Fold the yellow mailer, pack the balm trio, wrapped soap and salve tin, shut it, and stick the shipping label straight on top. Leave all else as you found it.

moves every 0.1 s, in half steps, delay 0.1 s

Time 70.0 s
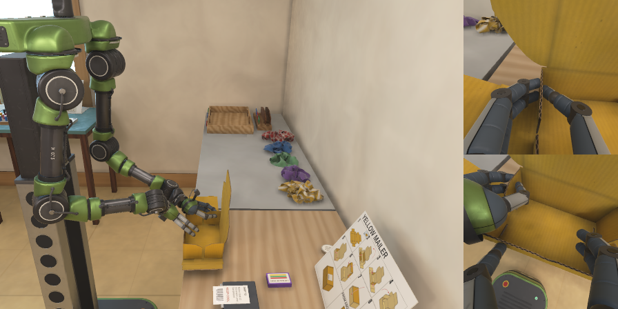C523 R461713558564574521547485413112t500435646i512564647m488564647e360649490 L486717585592539506506499400000t500507644i512493646m488493646e362650613

hold
L493508501502500496500
Rt500504500
L495508502
Rt500503500
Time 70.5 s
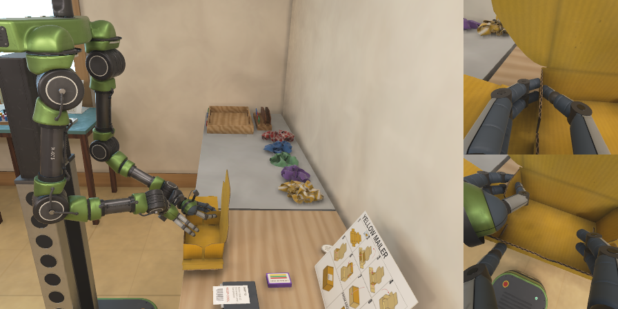C523 R461713558564574521547485413112t500435646i512564647m488564647e360649490 L486717585592538506507499400000t500507644i512493646m488493646e362650613

R502496496
R486472473496504500500
R475446446493508501500
R479440416491512505500
R494450397493516510500t500499500
R518466386497520514500t500497500
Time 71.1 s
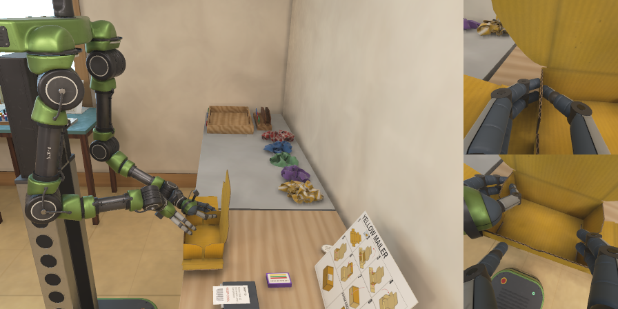C523 R458707550564575517544483412109t500438646i512564647m488564647e354647488 L486717585592538506507499400000t500507644i512493646m488493646e362650613

R534478381499522515500
R542484378501524516500
R543486376501522516500
R539488374500518509500
R534490372499514502500
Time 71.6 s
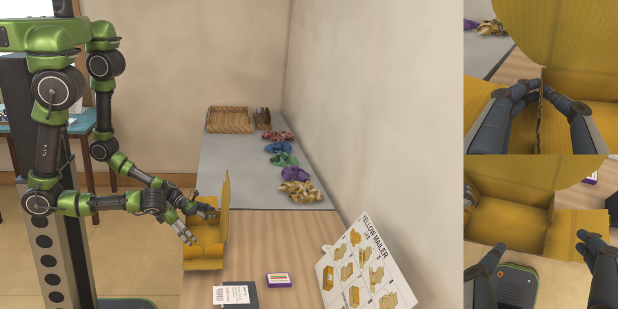C523 R464701526557582508532487406112t500435646i512564647m488564647e352648498 L486717585592538506507499400000t500507644i512493646m488493646e362650613

R522496368497506488500
R516498367498498477500
R509502367497492470500
R509502367496490467500
R509502367495488464500
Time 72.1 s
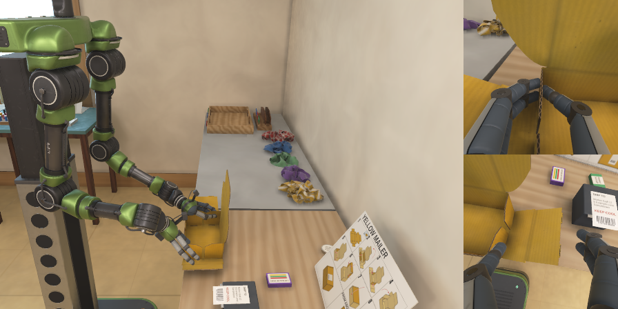C523 R469700498564576507529484405112t500435646i512564647m488564647e358649508 L486717585592538506507499400000t500507644i512493646m488493646e362650613

R511504372495488464500
R515510396495482464500
R519518425494478466500
R523522444492474465500
R523528453492474467500
